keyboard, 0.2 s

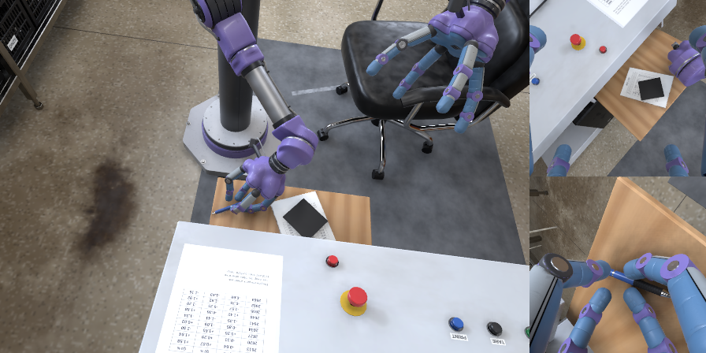R 3 973 445, -55 80 -24, 80 43 -42, 30, tips 0 -25 179, 24 -1 178, -1 24 178, -25 0 178. L 355 532 487, -46 67 -59, -89 -30 35, 195, tips 0 110 179, 110 0 179, 0 -110 179, -110 0 179. Camera 999, 7 87 48, 100 -8 0

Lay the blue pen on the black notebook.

R> f2
